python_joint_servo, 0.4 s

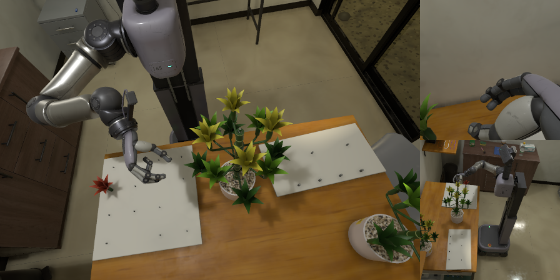R joints 69 50 123 127 41 66 -57, 518 0 354, 34 80 -50, 91 -42 -5, 29, tips 13 19 104, 20 60 105, 5 60 105, -9 34 55. Torso joints 837. Base. Camera 712 122 807, -48 -1 -88, 14 99 -9
arm.servo_j([1.200, 0.865, 2.142, 2.221, 0.713, 1.153, -0.992])
arm.gripper.move(0.029)
arm.move_thumb(0.013, 0.019, 0.104)
arm.move_index(0.020, 0.060, 0.105)
arm.move_middle(0.005, 0.060, 0.105)
arm.move_ring(-0.009, 0.034, 0.055)
torso.move(0.837)
base.move(0.000, 0.000, 0.000)

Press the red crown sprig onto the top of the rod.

arm.servo_j([0.970, 1.026, 2.109, 2.197, 0.445, 1.001, -0.872])
arm.move_thumb(0.012, 0.018, 0.104)
